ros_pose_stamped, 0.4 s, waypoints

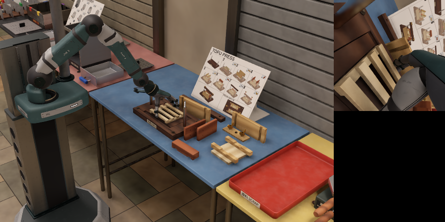R 311 539 867, 35 1 -94, 0 100 0, 96, tips 15 -18 120, 21 111 122, 4 109 124. Base. Camera 1773 -604 1965, -68 53 -51, 62 79 -1
pose: {position: {x: 0.3112, y: 0.5386, z: 0.8672}, orientation: {x: -0.002, y: 0.984, z: 0.002, w: 0.178}}
gripper: {position: 0.0960}
thumb: {thumb_x: 0.0154, thumb_y: -0.0181, thumb_z: 0.1201}
index: {index_x: 0.0212, index_y: 0.1110, index_z: 0.1215}
middle: {middle_x: 0.0040, middle_y: 0.1094, middle_z: 0.1240}
base: {forward: 0.0000, left: 0.0000, turn_left: 0.000}

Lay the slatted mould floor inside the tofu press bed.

pose: {position: {x: 0.3112, y: 0.5390, z: 0.8612}, orientation: {x: -0.002, y: 0.984, z: 0.003, w: 0.178}}
thumb: {thumb_x: 0.0151, thumb_y: -0.0075, thumb_z: 0.1232}
index: {index_x: 0.0214, index_y: 0.0997, index_z: 0.1253}
middle: {middle_x: 0.0045, middle_y: 0.1034, middle_z: 0.1247}
